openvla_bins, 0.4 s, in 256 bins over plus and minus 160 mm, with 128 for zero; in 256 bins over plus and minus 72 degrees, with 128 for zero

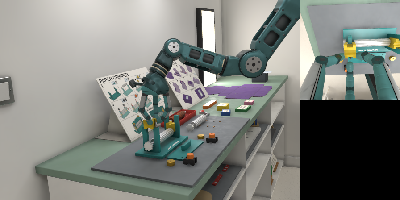R 21 67 1083, 3 98 22, 87 -13 47, 22, tips 0 -23 152, 21 12 152, -10 6 148. Base. Camera 1277, -7 -98 -19

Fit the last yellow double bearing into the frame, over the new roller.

129 147 132 128 128 128 13 128 128 128 128 128 128 128 128 128 128 128 128
